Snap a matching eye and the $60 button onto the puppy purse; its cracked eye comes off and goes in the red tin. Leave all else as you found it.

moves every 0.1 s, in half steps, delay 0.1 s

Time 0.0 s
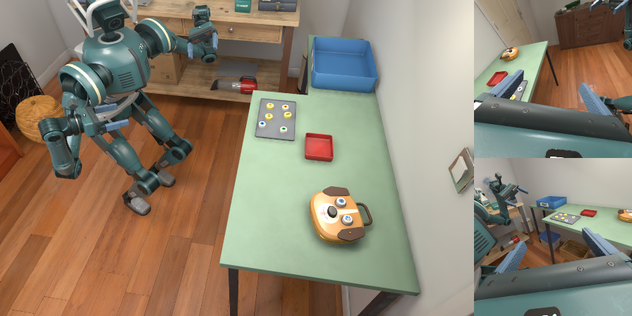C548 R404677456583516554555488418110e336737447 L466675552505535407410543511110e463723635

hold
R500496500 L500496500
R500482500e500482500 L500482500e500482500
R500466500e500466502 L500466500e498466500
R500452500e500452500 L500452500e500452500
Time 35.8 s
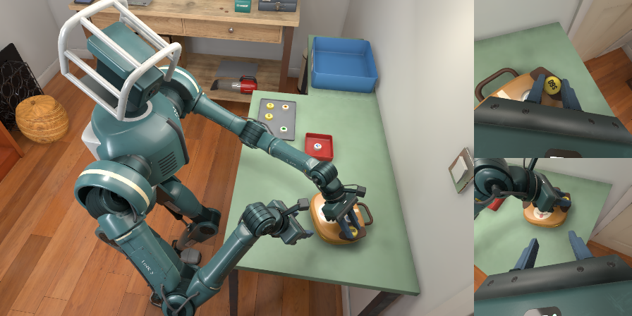C548 R548697363562570535549500413059e466708314 L592723368549572451429500429035e515694450

hold
hold
L498498500
L495482505
L490462512500500500509
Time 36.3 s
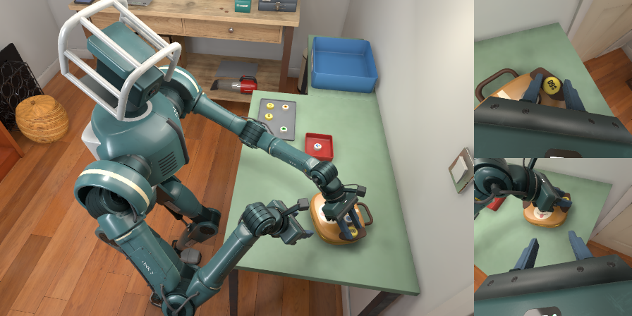C548 R548697363562570535549500413059e466708314 L592722368549572451429500429042e515694450

L476444526e504508530
L460436540500502500521e503516544
L447436552
L442438559500500500515
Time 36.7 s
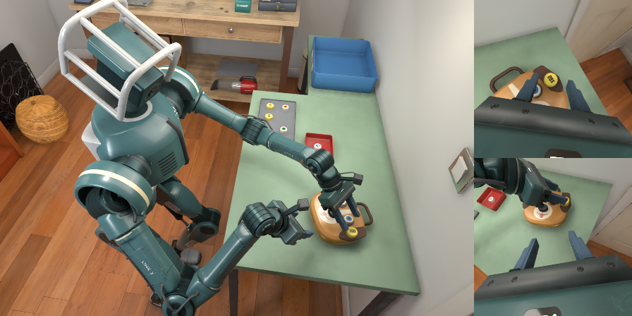C548 R548697363562570535549500413059e466708314 L586710375549572451429500430063e516696459

L439442562
L442446557500500502508
L454458545
L468474531
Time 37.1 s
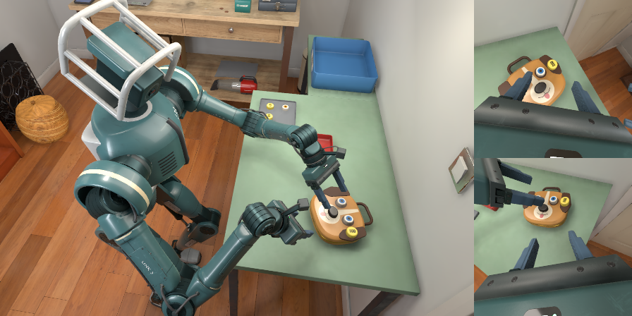C548 R548697363562570535549500413059e466708314 L574697387549572450429500430080e516698470

L484488515502500500500
L495496505
hold
hold
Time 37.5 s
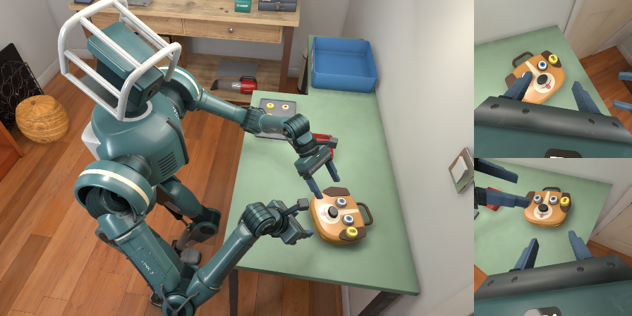C548 R548697363562570535549500413059e466708314 L571695390549572451429500429080e516697472

hold
hold
hold
hold
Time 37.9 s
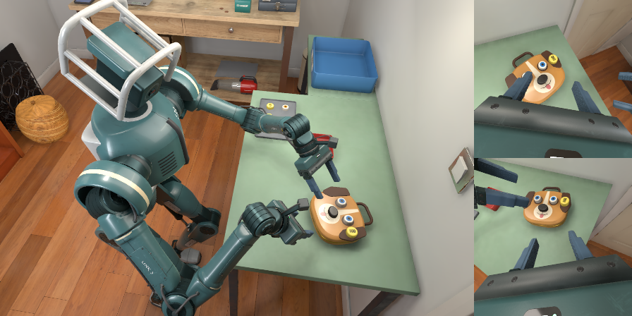C548 R548697363562570535549500413059e466708314 L571695390549572451429500429080e516697472

hold
hold
hold
hold
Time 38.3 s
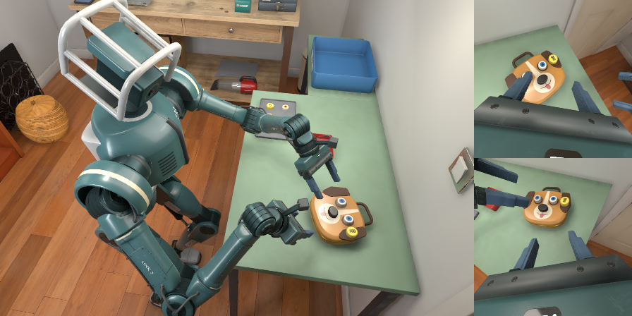C548 R548697363562570535549500413059e466708314 L571695390549572451429500429080e516697472

done
